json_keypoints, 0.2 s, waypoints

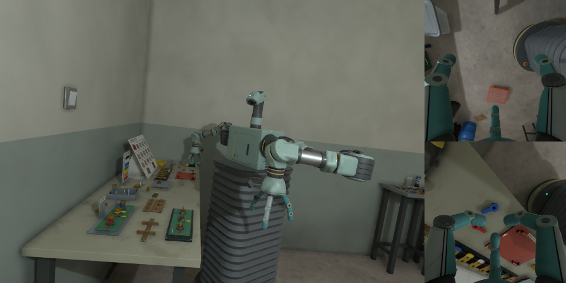R -28 -734 65, 0 1 -100, 23 97 1, 33, tips 0 -25 132, 21 12 133, -21 12 133. L 301 421 151, 0 0 -100, 7 -100 0, 142, tips 0 82 147, 71 -41 147, -71 -41 147. Base. Camera 954 973 488, -55 -83 -11, -83 54 11
{"right": {"points": [-28.6, -735.6, 185.4, -34.1, -760.3, 65.1, -21.8, -708.5, 65.7], "thumb": [0.0, -24.7, 132.4], "index": [21.4, 12.0, 132.9], "middle": [-21.3, 12.1, 132.5]}, "left": {"points": [300.6, 421.5, 271.2, 306.7, 340.3, 151.5, 295.0, 502.0, 151.0], "thumb": [0.0, 82.0, 146.6], "index": [71.1, -41.1, 146.5], "middle": [-71.1, -41.0, 146.5]}, "base": [0.0, 0.0, 0.000]}

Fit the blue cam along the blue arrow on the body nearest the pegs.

{"right": {"points": [-32.4, -740.9, 162.1, -39.0, -766.3, 42.0, -25.8, -714.7, 42.1], "index": [21.5, 12.3, 132.9], "middle": [-21.4, 11.9, 132.5]}, "left": {"points": [300.8, 421.4, 271.1, 306.8, 340.2, 151.4, 295.0, 501.9, 150.8]}, "base": [0.0, -0.1, -0.001]}
